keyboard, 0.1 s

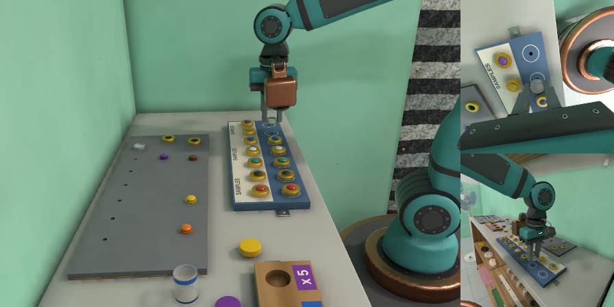R 99 353 984, 0 100 0, 100 0 3, 26. Camera 414, -1 42 91, 100 2 0

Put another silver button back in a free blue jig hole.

> f5 x26
